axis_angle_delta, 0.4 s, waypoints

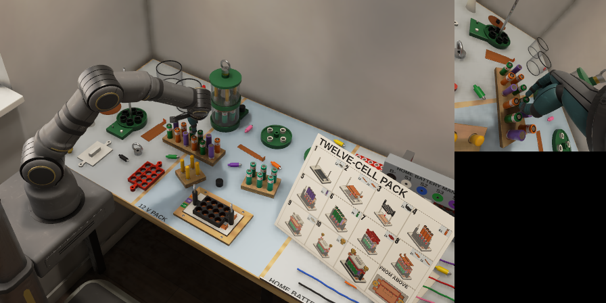R 511 -127 934, 0 -1 -100, 73 69 0, 8, tips 13 24 103, 14 53 104, 5 36 61. Base. Camera -459 -913 2029, 60 40 -69, 56 -83 0

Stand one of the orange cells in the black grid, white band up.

position: 0.5 0.6 -1.7; rotation: 0.18 -0.19 0.96 0.9; gripper: 1.5; thumb: 0.0 -0.5 0.2; index: -0.1 0.6 0.1; middle: 0.0 0.1 0.1
